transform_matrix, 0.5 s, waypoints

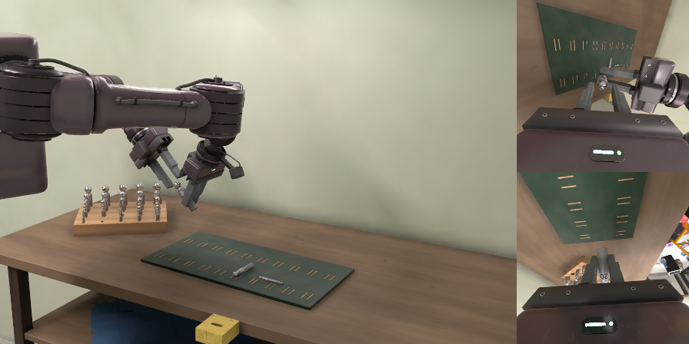R 520 57 145, -15 42 -90, -94 -34 0, 19. L 502 106 190, 24 -66 -71, 24 -67 71, 32. Base. Camera -215 -1150 586, 60 76 -25, 79 -61 2
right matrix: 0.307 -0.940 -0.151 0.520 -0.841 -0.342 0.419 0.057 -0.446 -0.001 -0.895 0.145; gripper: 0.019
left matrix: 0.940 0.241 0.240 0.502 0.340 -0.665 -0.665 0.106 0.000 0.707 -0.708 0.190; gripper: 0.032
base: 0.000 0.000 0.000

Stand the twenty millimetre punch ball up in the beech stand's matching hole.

right matrix: 0.306 -0.940 -0.152 0.521 -0.840 -0.342 0.420 0.056 -0.447 -0.001 -0.895 0.146; gripper: 0.000
left matrix: 0.940 0.241 0.240 0.511 0.340 -0.666 -0.664 0.082 0.000 0.706 -0.708 0.164
